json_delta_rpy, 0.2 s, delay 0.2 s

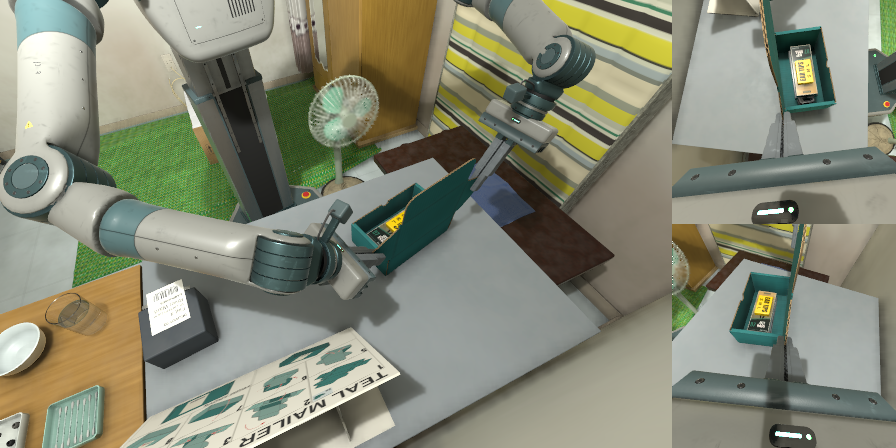R 697 -22 140, -4 69 -72, 100 2 -4, 2. L 694 268 158, -3 -43 -90, -100 -2 4, 2. Base. Camera 916 -241 661, -51 31 -80, 58 81 -6

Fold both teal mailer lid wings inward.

{"right": {"position": {"x": -7.7, "y": 0.8, "z": 0.4}, "rotation": {"roll": -0.3, "pitch": -0.2, "yaw": -7.9}, "grip": 0.00}, "left": {"position": {"x": -6.5, "y": -0.9, "z": 0.9}, "rotation": {"roll": 0.1, "pitch": -0.2, "yaw": 8.0}, "grip": 0.00}}
